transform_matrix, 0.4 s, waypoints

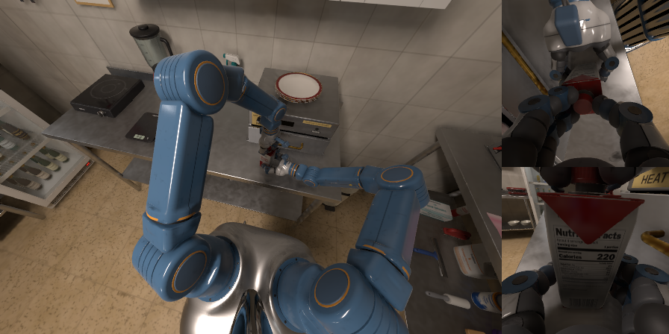R 513 43 43, 30 93 -20, 95 -31 0, 50, tips 0 -38 116, 15 34 117, -15 35 117. L 512 54 145, 6 -2 -100, -91 41 -6, 15, tips 0 20 114, 16 -17 116, -16 -18 117. Camera 47 17 730, 51 13 -85, 25 -97 0
right matrix: 0.063 0.952 0.301 0.513 0.194 -0.307 0.932 0.043 0.979 0.000 -0.204 0.043; gripper: 0.050; thumb: 0.000 -0.038 0.116; index: 0.015 0.034 0.117; middle: -0.015 0.035 0.117
left matrix: -0.408 -0.911 0.055 0.512 -0.913 0.408 -0.021 0.054 -0.004 -0.059 -0.998 0.145; gripper: 0.015; thumb: 0.000 0.020 0.114; index: 0.016 -0.017 0.116; middle: -0.016 -0.018 0.117

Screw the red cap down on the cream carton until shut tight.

right matrix: 0.063 0.952 0.300 0.513 0.194 -0.306 0.932 0.043 0.979 0.000 -0.204 0.043; gripper: 0.035; thumb: 0.000 -0.029 0.114; index: 0.015 0.027 0.115; middle: -0.016 0.028 0.115
left matrix: -0.941 -0.338 0.018 0.514 -0.338 0.940 -0.052 0.057 0.001 -0.055 -0.998 0.145; gripper: 0.000; thumb: 0.000 0.011 0.109; index: 0.013 -0.011 0.114; middle: -0.012 -0.008 0.112
